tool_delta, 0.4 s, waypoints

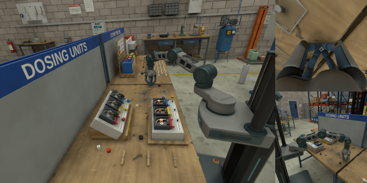R 104 587 1274, 0 100 0, 33 0 94, 11, tips 0 -14 157, 16 0 158, 0 15 157, -14 0 158. Base. Camera 612, -2 46 89, 100 5 0

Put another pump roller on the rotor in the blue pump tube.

R500499496500500500489t500508496i486500493m500489494r514500493 B500500500
